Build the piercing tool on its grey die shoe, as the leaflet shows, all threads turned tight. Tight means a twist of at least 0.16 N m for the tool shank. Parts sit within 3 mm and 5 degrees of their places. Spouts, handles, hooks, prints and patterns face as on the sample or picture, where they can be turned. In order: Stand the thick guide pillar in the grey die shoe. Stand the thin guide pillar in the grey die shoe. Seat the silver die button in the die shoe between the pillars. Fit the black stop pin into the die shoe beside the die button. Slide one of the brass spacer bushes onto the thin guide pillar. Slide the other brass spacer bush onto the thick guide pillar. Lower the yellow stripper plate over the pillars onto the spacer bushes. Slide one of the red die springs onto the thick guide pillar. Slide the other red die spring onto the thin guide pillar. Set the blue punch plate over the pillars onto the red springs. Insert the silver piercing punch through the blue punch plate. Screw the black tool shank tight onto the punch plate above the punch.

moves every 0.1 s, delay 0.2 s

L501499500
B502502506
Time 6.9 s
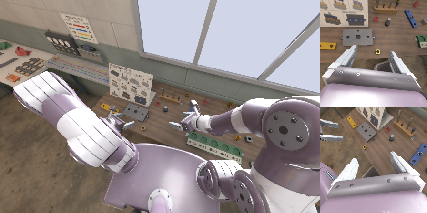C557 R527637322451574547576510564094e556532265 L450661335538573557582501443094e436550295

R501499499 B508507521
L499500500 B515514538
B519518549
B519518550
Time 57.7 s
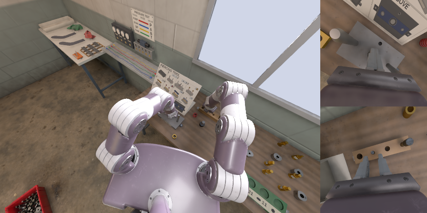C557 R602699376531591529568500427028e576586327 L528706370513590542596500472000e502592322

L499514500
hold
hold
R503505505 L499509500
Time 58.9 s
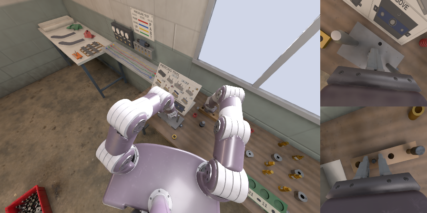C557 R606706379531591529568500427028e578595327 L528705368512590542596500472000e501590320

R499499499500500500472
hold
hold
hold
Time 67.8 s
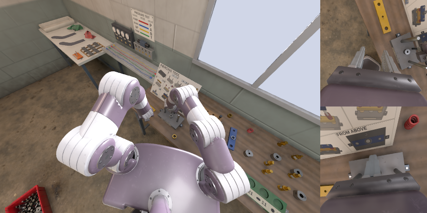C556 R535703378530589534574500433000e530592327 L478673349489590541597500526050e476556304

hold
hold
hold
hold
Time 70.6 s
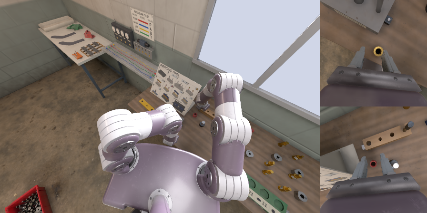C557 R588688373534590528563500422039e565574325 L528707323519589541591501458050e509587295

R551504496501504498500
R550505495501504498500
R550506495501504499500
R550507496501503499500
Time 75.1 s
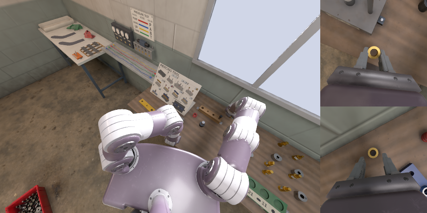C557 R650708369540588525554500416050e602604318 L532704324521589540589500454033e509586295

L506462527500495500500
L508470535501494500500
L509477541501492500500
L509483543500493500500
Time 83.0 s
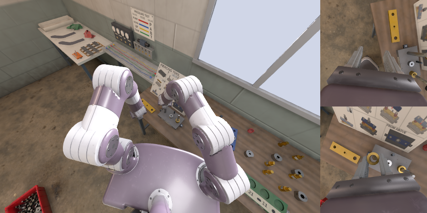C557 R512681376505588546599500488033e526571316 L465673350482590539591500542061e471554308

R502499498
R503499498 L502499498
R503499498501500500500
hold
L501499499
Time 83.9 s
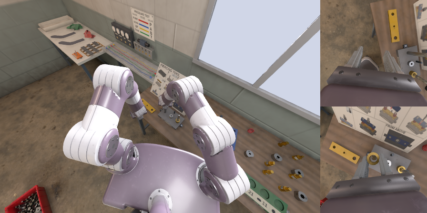C557 R513681376506588547599500488033e526571316 L466673350482590539591500542061e472554308

R501512500
R501516499
R500522499
R500529499
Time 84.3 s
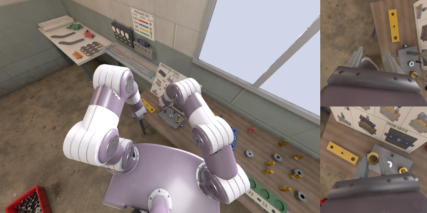C557 R513686377506588547599500488033e526575317 L466673350482590539591500542061e472554308

R500536498
R499538498
R499531498
R499522498
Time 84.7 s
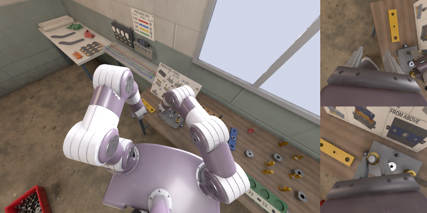C557 R513698377506588547599500488033e525587319 L466673350482590539591500542061e472554308

R500513498
R500507498
hold
hold
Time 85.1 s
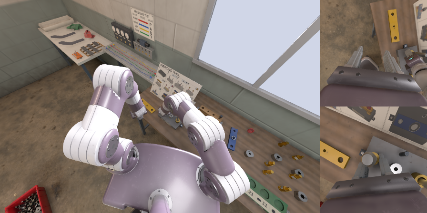C557 R513710376506588547599500488033e524597320 L465673350482590539591500542061e472554308

R500500499499499500512
hold
R500499499500500500500
hold
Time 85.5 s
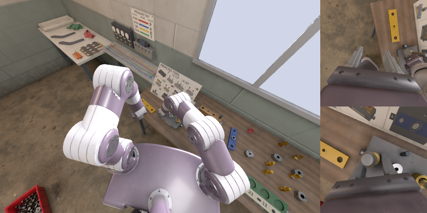C557 R512710377505588546599500489045e524598320 L466673350482590539591500542061e472554308

hold
R501492498
R501484498
R501471499
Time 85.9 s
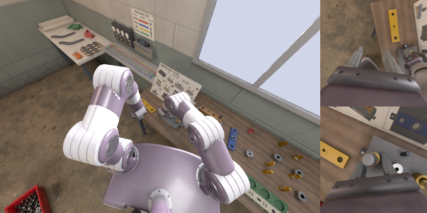C557 R512710377506588546599500489045e524598320 L466673350482590539591500542061e472554308

R501457499
R501449499 L501501501498498499500
R502449498 L502506506496495499500
R514457496500503500500 L503510512494492499500
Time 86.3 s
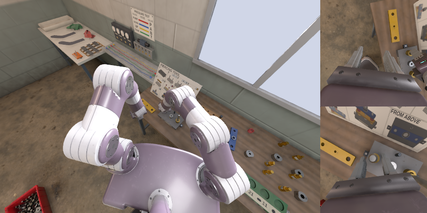C557 R512695377505588547599500489045e525586319 L466673350482591538590500543061e472554308

R531468492500506500500 L503514516492490499500
R545483489499509500500 L504517520491487498500
R553497487499511500500 L505519523491486498500
R556505485500512500500 L505521525492485498500
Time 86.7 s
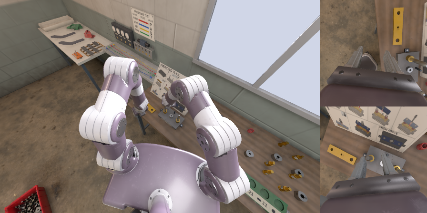C557 R521678375507588547599500483045e530569315 L466678356480595525584503554061e474556321

R556507484500513499503 L505523526493484497500
R555507484500514499500 L505523527495484497500
R556508484500514499500e527503503 L505522528496483496500e500517513
R556508484500514499500 L506522529497483496500e496533518
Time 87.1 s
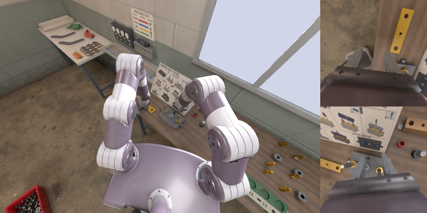C557 R541680370514588545595501468046e541567312 L468687366479597510571508570061e475565339

R555508485500514500500 L506524531498483495500
R556508485500515500500 L507525531500483494500
R555508484500515499500 L507523530501483494500
R556508483500515499500 L506521529502484493500
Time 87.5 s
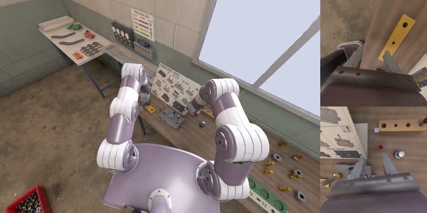C557 R568685364524588540585501447048e553570313 L471701381486599498549508587061e474581347

R556508483500515499500 L506520527503485493500
R555508484500515499500 L505515522503488494500
R555508484500515499503 L503511516503491495500
R555508484500515500500 L501506510503480497500
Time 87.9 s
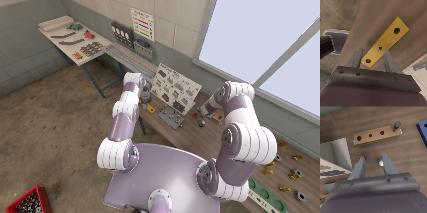C557 R592689357533588534571500430048e567573312 L474710393496600498528503596061e471597351

R555508484500514500500 L500501503501464499500
R555507484500514499500 L500498500500455500500
R554507483499514499500 L500498499500453501500
R553508484500513499500 L500499499500452501500
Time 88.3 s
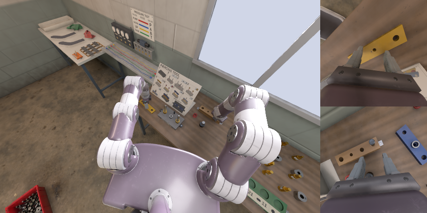C557 R616693352538589526555501416051e581577311 L474713397501600500488501599061e469603351

R553508484500512499500 L500499499500452500500
R554507484500512499500 L500499499500453500500
R554507484500511499500 L500499499500453501500
R553507484500511499500 L499499498500452501500
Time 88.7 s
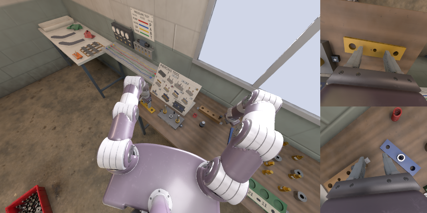C557 R639696346543589518538500407051e595582310 L474713397500600500424501565061e469603351

R553507485500511500500 L499499498500452500500
R552509485500510500500 L499499499500452500500
R550511485500508499500 L500499499500452500500
R540512488500506499500 L499499499500452500500
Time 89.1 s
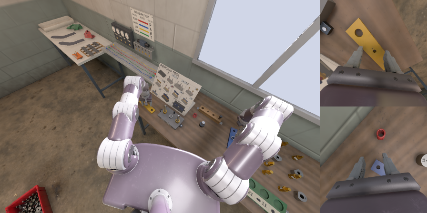C557 R663700340545589510522500403051e609589307 L474713397500600500400500498061e469602351

R525512493500504499500 L499499499500453500500
R512508496 L499499499500467500500
L499500499500486500500
hold
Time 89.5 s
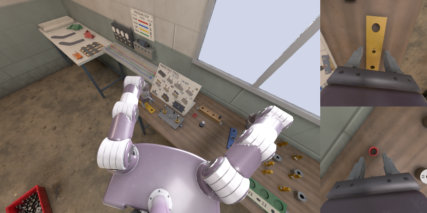C557 R677706336546589506515499401051e616600303 L474713397500600500425500434061e469602351

L499499499
hold
hold
hold
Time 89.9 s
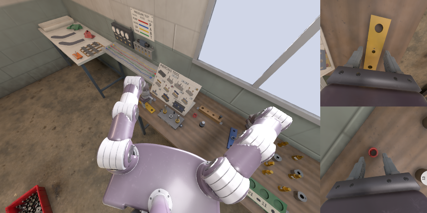C557 R678706336546588506515500401051e617601303 L474713397500600500429500429061e469603351

R498499500 L497499499
hold
R498498499
hold
hold
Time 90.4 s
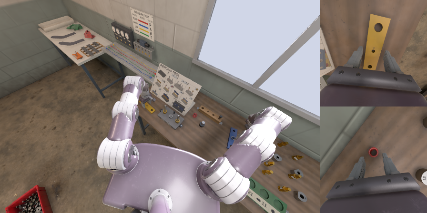C557 R678706336546588506515500401051e617602303 L473713397500600500429500430061e469602351

L498507502
L496513504501501500500
L497513502
L498509500
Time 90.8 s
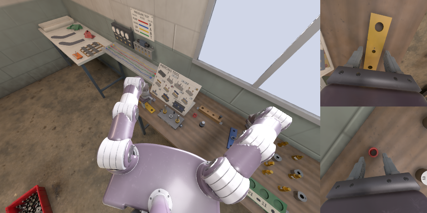C557 R678706336546588506515500401051e617601303 L473715397500600500429500430061e468604352

L499505499
hold
hold
L499499499500500500473
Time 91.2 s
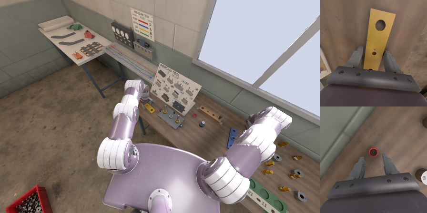C557 R678706336546588506515500401051e617601303 L473719398500600500428500430061e468609351

hold
hold
hold
hold
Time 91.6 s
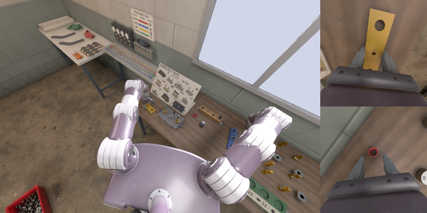C557 R678706336546588506515500401051e617601303 L473719398500600500428500430048e468609351

hold
L499494499
L500488497500501500500
L506476487500506500500
L514468474500512500500
L520466464500516500500
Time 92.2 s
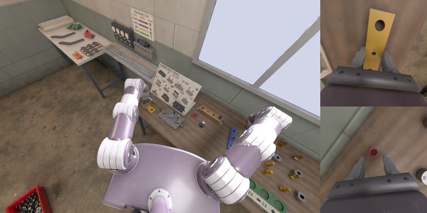C557 R678706336547588506515499401051e617601302 L473716396500600500427500431048e469607351

L522470458499518500500
L522474457499519500500
L521476459499519500500
L520477460499519499500
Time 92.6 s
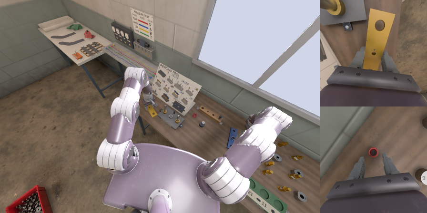C557 R678706336546588506515500401051e617601303 L482704381500600501413500452048e474587348

L520478461499519499500
L520479461499519500500
L519480463499518500500
L518480464499519500500
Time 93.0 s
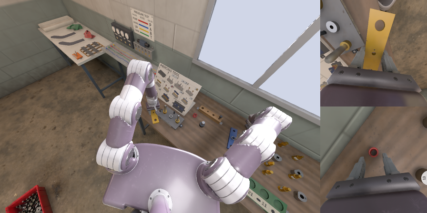C557 R678706336546588506515499401051e617601303 L491695364500600501402500479048e482573341

L517480465499519500500
L516481468500519500500
L514483470500517500500
L511487477499513500500
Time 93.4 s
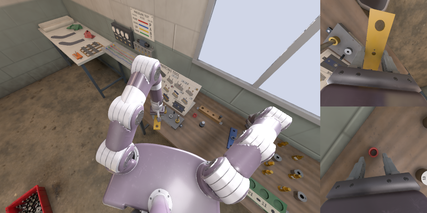C557 R678706336546588506515500401051e617601303 L500687349500600500400500507048e490564333

L507490485499513500500
L503494492500527500500
L500497497500544499500
L499497499499552499500
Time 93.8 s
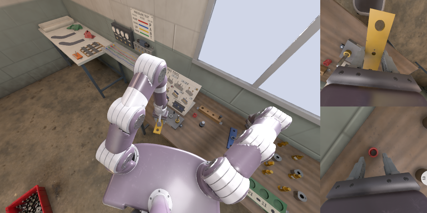C557 R678706336546588506515500401051e617601303 L504683341500600500405500532048e494558326

L498497499500552500500
L499497499500551500500
L499497499500552500500
L499497499500551500500
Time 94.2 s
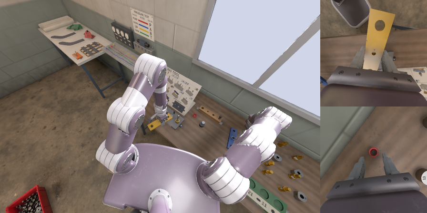C557 R678706336546588506515499401051e617601303 L504683340500600500447500585048e495558325

L499497499500551500500
L499497499500552500500
L498497499500548499500
L498497499500530499500
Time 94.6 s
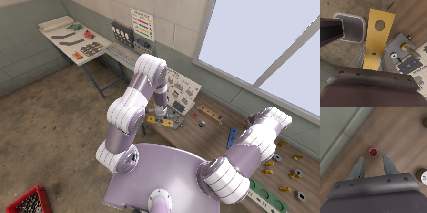C557 R678706336546588506515500401051e617601303 L504683340500600500534500594048e495558325

hold
L499497499500501500500
hold
L499497499500501500500
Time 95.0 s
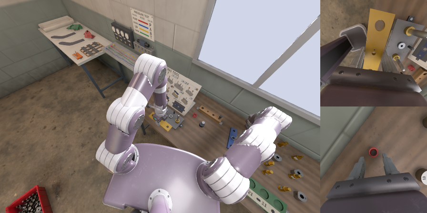C557 R678706336546588506515500401051e617601303 L504683340500600500565500576048e495558325

hold
hold
L505497506
L512497515
L521497525501501500500
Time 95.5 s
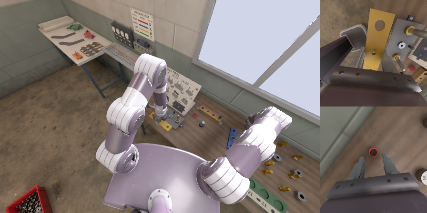C557 R678706336546588506515500401051e617601303 L504683340500600500566500575048e495558325

L528498532
L531497535
L530497534
L524496527
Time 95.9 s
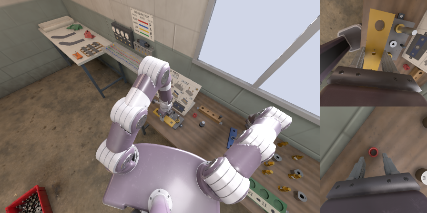C557 R678706336546588506515500401051e617601303 L513683351499600500567501574048e498562327

L518497521502501499500
L512499514
L508502509
L503506504
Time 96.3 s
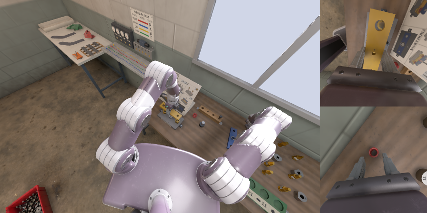C557 R678706336546588506515500401051e617601303 L525683363500600500567500574048e502568330

L500509501
L499512499
L499514499
L499523499
